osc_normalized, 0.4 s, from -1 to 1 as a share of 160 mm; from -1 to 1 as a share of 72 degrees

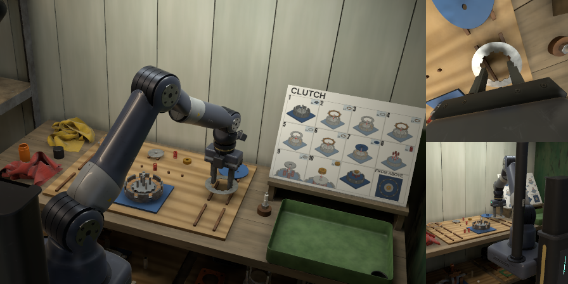R 560 -226 58, 1 -1 -100, -15 -99 1, 46. Base. Camera -720 -531 938, 84 23 -49, 29 -95 6

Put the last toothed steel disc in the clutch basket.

[-0.167, 0.362, 0.248, 0.000, 0.000, 0.032, 0.11, 0.000, 0.000, 0.000]
